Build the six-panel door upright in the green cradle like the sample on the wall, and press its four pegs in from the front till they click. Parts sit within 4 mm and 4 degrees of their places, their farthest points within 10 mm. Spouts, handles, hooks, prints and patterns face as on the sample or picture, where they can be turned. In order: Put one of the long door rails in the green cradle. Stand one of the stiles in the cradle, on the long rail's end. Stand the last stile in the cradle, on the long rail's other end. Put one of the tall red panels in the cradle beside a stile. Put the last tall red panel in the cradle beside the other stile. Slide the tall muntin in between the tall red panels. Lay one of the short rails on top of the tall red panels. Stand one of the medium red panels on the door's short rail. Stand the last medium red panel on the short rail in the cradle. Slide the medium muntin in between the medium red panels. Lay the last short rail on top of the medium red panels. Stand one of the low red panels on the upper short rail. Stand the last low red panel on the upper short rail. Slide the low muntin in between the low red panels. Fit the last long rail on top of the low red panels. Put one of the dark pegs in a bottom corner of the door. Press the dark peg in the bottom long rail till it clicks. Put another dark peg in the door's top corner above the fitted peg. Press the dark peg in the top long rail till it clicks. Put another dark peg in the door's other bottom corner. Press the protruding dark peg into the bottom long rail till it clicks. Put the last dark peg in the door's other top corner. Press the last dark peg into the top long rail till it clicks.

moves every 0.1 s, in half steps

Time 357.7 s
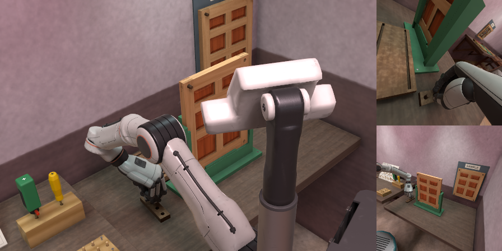C534 R449771546500600500600500492000t522557676i534578678m509577678r486557587l470557578e472657472

R501496497r500501496l500501497
R501482497
R502468499501500502500t500506498r499501496l500501497
R512462497506500509500
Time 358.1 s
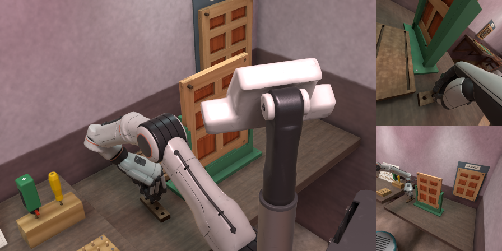C534 R449767546500600500600500492000t521557676i534578678m509577678r486558582l470558574e472655471

R525464492512502519500
R542466486517502526500r500502499l500501499
R557468480519504531500
R569472479519506533500
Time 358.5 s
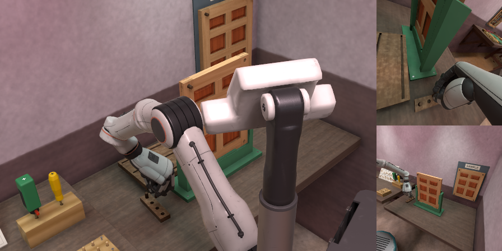C534 R456761544482598511598519492000t521557676i534578678m509577678r486560580l469559572e485637461

R576474481519506531500t501506498r499502499
R580478484516506530500
R586482488514508531500
R594486500515510533500
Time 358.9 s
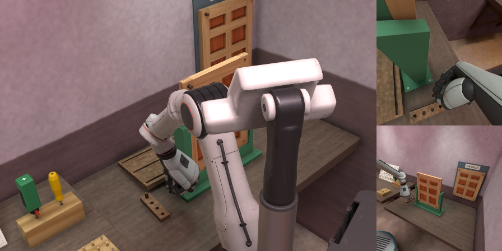C534 R473755542459587526589545491000t521557676i534578678m509577678r485561579l469560572e503623448

R597488512512512532500
R598492526507516529500
R601496540505518530500
R601502551503518531500
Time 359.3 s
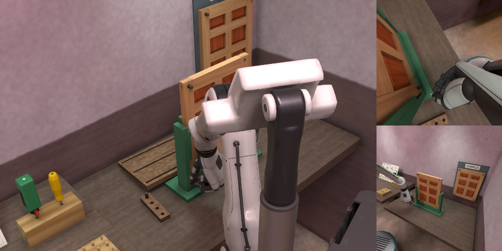C534 R493753548442572538574566486000t521557676i534578678m509577678r485561579l469560572e514620444

R595504555505516528500
R591504561506518528500
R587506563507518529500
R586508565510518531500
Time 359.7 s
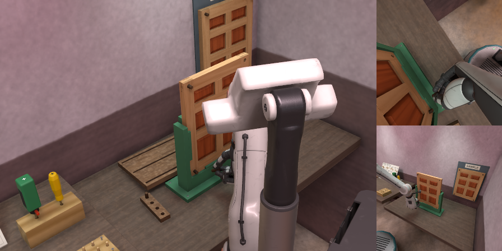C534 R511753560434559547557580480000t521557676i534578678m509577678r485561579l469560572e524624454

R581510565512518530500
R575512565512516532500
R574516568514516531500
R572518569517518532500
